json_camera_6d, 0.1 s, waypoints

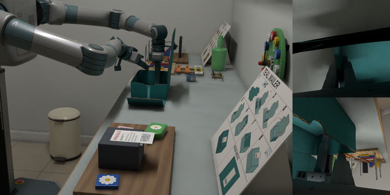R 0 -155 1820, 56 30 77, -72 -29 63, 0. L 58 -76 1842, -1 94 34, -14 34 -93, 12. Base. Camera 1332, 3 -95 -30
{"right": {"position": [0.000, -0.155, 1.820], "rotation": [-0.411, 0.910, -0.057, -0.720, -0.286, 0.633], "gripper": 0.000}, "left": {"position": [0.058, -0.076, 1.842], "rotation": [0.991, 0.055, -0.124, -0.135, 0.338, -0.931], "gripper": 0.012}, "base": [0.000, 0.000, 0.000]}

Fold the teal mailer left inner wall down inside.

{"right": {"position": [0.001, -0.140, 1.824], "rotation": [-0.433, 0.898, -0.077, -0.713, -0.289, 0.638], "gripper": 0.000}, "left": {"position": [0.058, -0.077, 1.842], "rotation": [0.990, 0.063, -0.126, -0.141, 0.366, -0.920], "gripper": 0.009}, "base": [0.000, 0.000, 0.000]}
